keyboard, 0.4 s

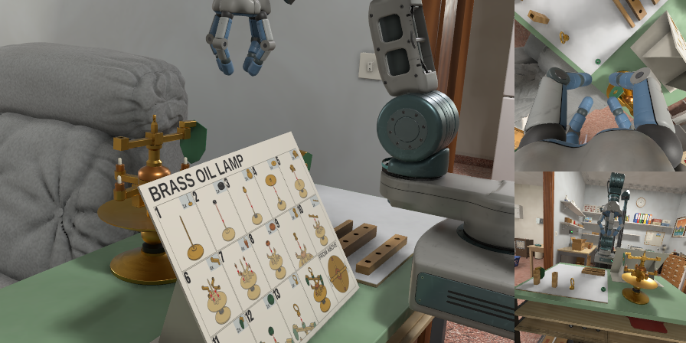R -30 137 1285, -2 100 2, -54 1 -84, 46, tips 0 -33 157, 33 0 158, 0 33 157, -33 0 157. Base. Camera 498, 1 26 96, 100 -4 0

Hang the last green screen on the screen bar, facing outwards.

> d56 f9 w79 i1 j1 x1
